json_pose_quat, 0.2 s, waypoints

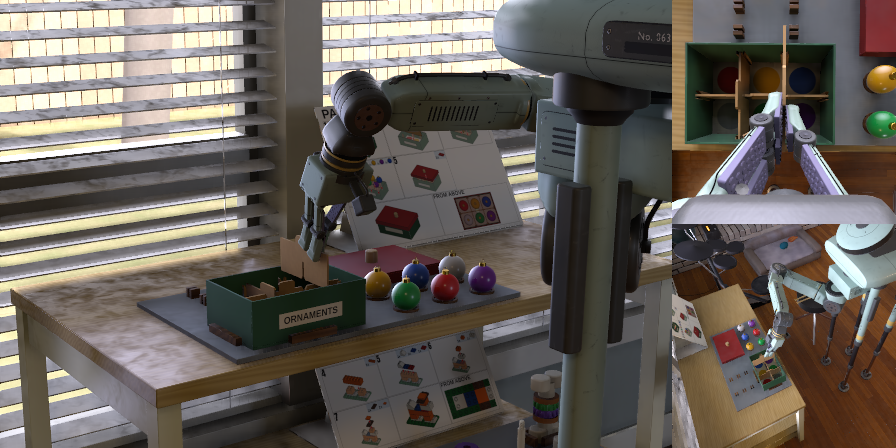R 685 93 138, 45 2 -89, 3 -100 0, 2. Base. Camera -664 948 558, 81 -54 -24, -55 -83 0
{"arm": {"position": [0.685, 0.093, 0.138], "rotation": [0.005, -0.972, -0.015, -0.232], "gripper": 0.002}, "base": [0.000, 0.000, 0.000]}

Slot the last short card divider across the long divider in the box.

{"arm": {"position": [0.685, 0.093, 0.112], "rotation": [0.008, -0.973, -0.014, -0.232], "gripper": 0.000}}
